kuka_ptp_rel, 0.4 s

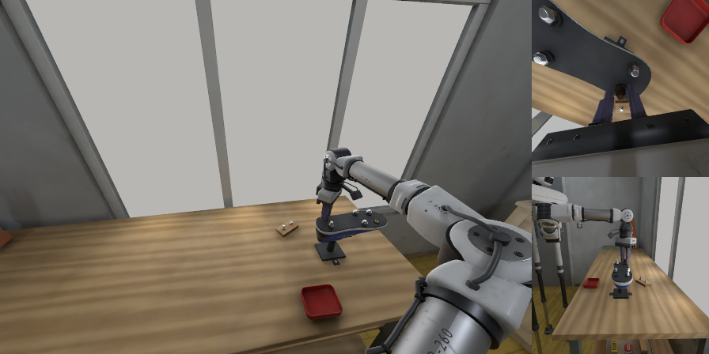R joints 50 109 -94 83 -71 88 147, 808 -79 182, 0 -1 -100, -90 43 0, 25. Torso joints 609. Base. Camera 259 21 627, 85 20 -49, 23 -97 0

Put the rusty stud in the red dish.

PTP_REL {A1 -0.02, A2 -0.04, A3 0.01, A4 -0.03, A5 -0.06, A6 0.00, A7 -0.24}
GRIP(0.0)
